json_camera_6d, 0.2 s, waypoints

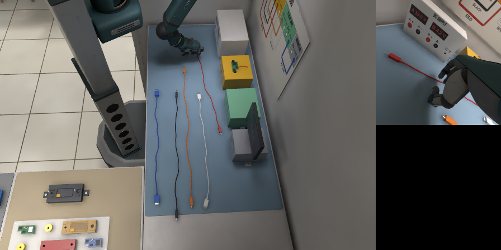R 21 -348 1364, 3 35 93, 100 -6 -1, 14, tips 17 26 106, 17 68 108, 6 43 74. Base. Camera 1076, 1 -47 -88
{"arm": {"position": [0.021, -0.348, 1.364], "rotation": [-0.054, -0.933, 0.356, 0.998, -0.063, -0.012], "gripper": 0.014, "thumb": [0.017, 0.026, 0.106], "index": [0.017, 0.068, 0.108], "middle": [0.006, 0.043, 0.074]}, "base": [0.000, 0.000, 0.000]}

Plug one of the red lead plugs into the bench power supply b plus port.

{"arm": {"position": [0.015, -0.397, 1.392], "rotation": [-0.133, -0.947, 0.293, 0.991, -0.123, 0.053], "gripper": 0.015, "thumb": [0.017, 0.026, 0.106], "index": [0.017, 0.068, 0.107], "middle": [0.006, 0.043, 0.074]}, "base": [0.000, 0.000, 0.000]}
